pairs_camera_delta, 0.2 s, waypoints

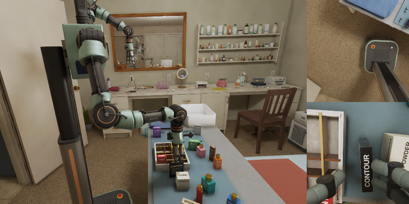R 116 274 828, 3 95 30, 15 29 -95, 32, tips 0 -24 145, 12 24 146, -12 24 146. L -182 -321 1333, 3 95 30, 37 27 -89, 126, tips 0 75 145, 12 -74 147, -12 -74 147. Base. Camera 633, -3 -95 -30

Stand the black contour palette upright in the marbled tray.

R: position x=-2 y=+4 z=-12 rotation rx=+0.0 ry=-0.5 rz=-0.1 grip=-3 thumb thumb_x=+0 thumb_y=+1 thumb_z=+0 index index_x=+0 index_y=+0 index_z=+1 middle middle_x=+0 middle_y=+0 middle_z=+1 | L: position x=+0 y=+0 z=+0 rotation rx=+0.1 ry=+0.0 rz=+0.0 | base forward=+0 left=+0 turn_left=+0.0
